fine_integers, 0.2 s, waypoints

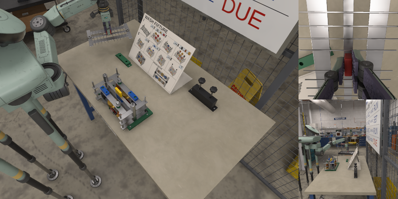R 696 250 156, 1 0 -100, 39 92 0, 12. Base. Camera 175 -773 958, 38 45 -81, 76 -65 0
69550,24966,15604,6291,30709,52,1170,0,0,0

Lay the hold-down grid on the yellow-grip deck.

66852,20304,17730,8502,30262,-20,0,4,-4,4
